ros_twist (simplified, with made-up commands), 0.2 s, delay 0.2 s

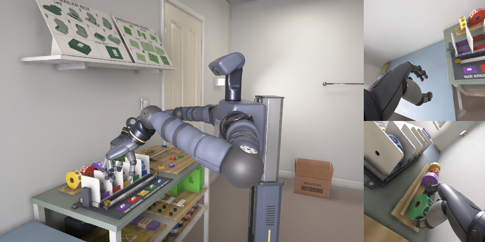R 632 -270 64, 19 1 -98, 41 91 9, 71, tips 15 4 125, 23 91 125, 6 90 125, -10 40 59, -21 40 54. L 478 330 193, 0 0 -100, -100 0 0, 38, tips 15 -20 124, 24 -73 125, 6 -73 125, -10 -40 66, -22 -39 59. Base. Camera 300 1069 492, -2 -99 -16, -100 2 0

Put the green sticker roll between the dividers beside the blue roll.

right_twist: {linear: {x: -0.003, y: 0.015, z: 0.130}, angular: {x: 0.00, y: 0.01, z: -0.11}}
right_gripper: {position: 0.057}
right_thumb: {thumb_x: 0.005, thumb_y: 0.000, thumb_z: -0.001}
right_index: {index_x: 0.000, index_y: 0.000, index_z: 0.000}
right_middle: {middle_x: 0.000, middle_y: 0.000, middle_z: 0.000}
right_ring: {ring_x: -0.002, ring_y: 0.006, ring_z: -0.005}
right_little: {little_x: 0.000, little_y: 0.000, little_z: 0.000}
left_twist: {linear: {x: 0.000, y: 0.000, z: 0.000}, angular: {x: 0.00, y: 0.00, z: 0.00}}
left_gripper: {position: 0.038}
left_thumb: {thumb_x: 0.000, thumb_y: 0.000, thumb_z: 0.000}
left_index: {index_x: 0.000, index_y: 0.000, index_z: 0.000}
left_middle: {middle_x: 0.000, middle_y: 0.000, middle_z: 0.000}
left_ring: {ring_x: 0.000, ring_y: 0.000, ring_z: 0.000}
left_little: {little_x: 0.000, little_y: 0.000, little_z: 0.000}
cmd_vel: {linear: {x: 0.000, y: 0.000}, angular: {z: 0.00}}
